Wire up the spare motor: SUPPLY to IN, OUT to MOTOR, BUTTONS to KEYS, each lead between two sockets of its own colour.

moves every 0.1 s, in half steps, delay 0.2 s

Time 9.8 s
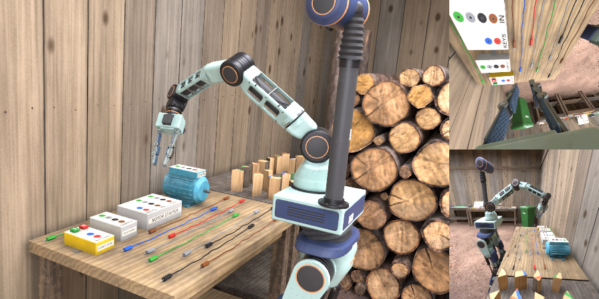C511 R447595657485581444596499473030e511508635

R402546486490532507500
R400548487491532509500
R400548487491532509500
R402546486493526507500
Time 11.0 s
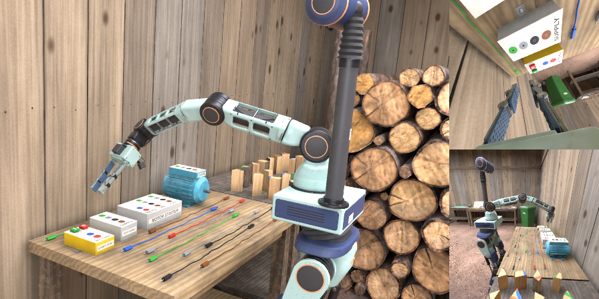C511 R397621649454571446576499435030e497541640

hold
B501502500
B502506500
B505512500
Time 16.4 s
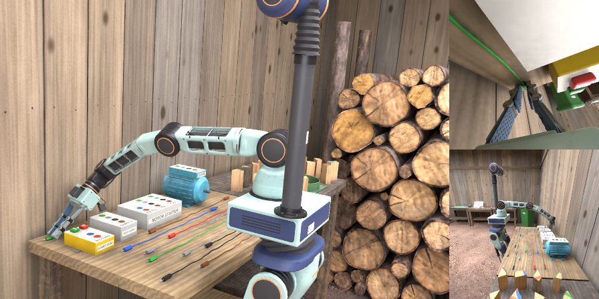C511 R365657627453571447575500434013e462566621

R503394500
R506390505507494500500
R510396510513488501500
R514412520520480503500
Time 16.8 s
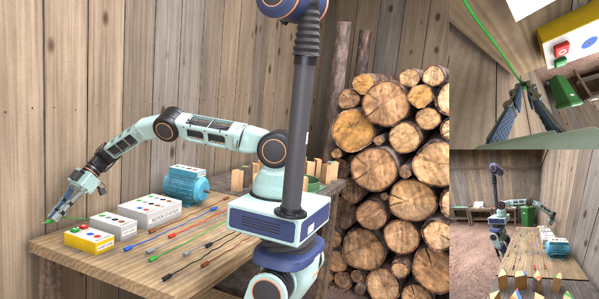C511 R365639627453571447575500434013e461551617

R518432526525474504500
R520444532528474505500
R523450535530474504500
R527456538530474504500
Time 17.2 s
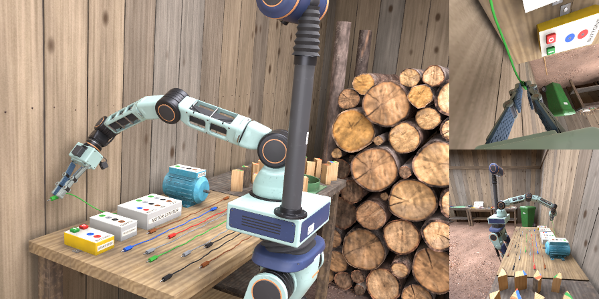C511 R368620631458577452583511445013e463537614

R528462539527474503500e506474491
R527464542528474505500e505474489
R528462546528474505500
R531462544530474504500
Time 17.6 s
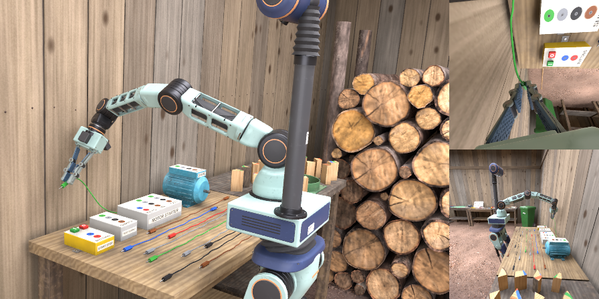C511 R373610639464585461591523466013e465530613

R531464544530474504500
R528464544528476505500
R527464545528476505500
R530462545530474504500
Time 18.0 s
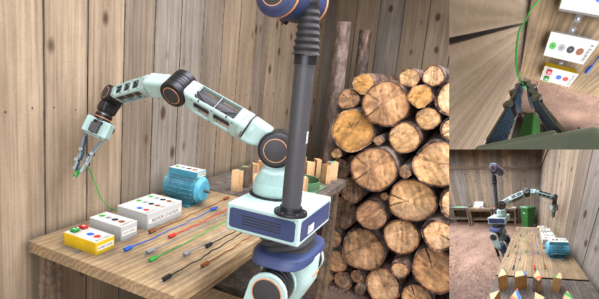C511 R380601649468591474595531491013e468522610

R530462545530474504500
R528464544528476505500
R528464544528476505500e515468482
R530462545528474502500e515472482
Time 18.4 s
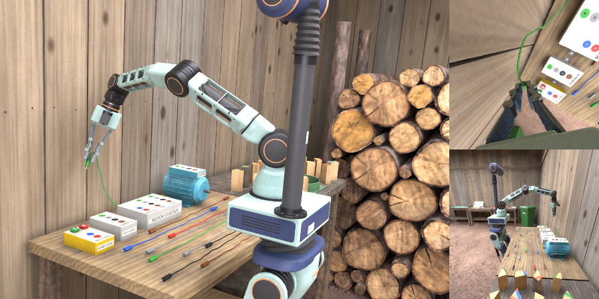C511 R386593659468594487593534517013e471515608

R528460546530474504500
R527462545528476505500
R530462545528476505500
R530462545530474504500
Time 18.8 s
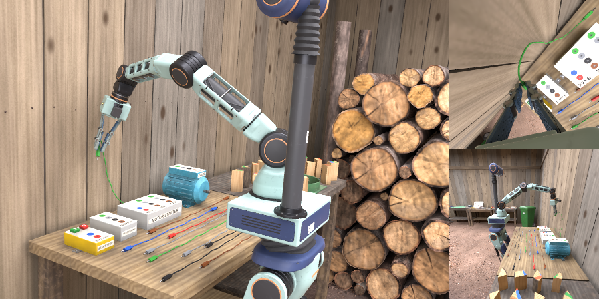C511 R393585669466594501586531541013e475507604

R530460545530474504500
R528460544530476504500
R527460545530474504500
R528462544528474505500
